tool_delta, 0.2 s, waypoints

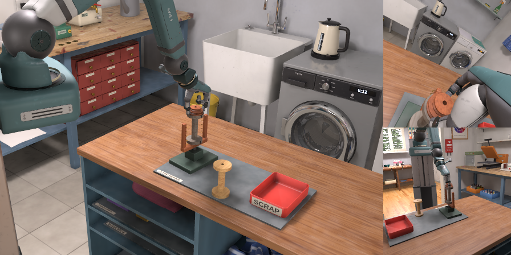R 36 648 1439, -8 99 13, 84 0 55, 29, tips 17 16 125, 15 75 125, 6 45 63. Camera 867, 1 45 89, 100 -3 0

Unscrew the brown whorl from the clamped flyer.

R503499501502489484485t497527494i504474493m500500500
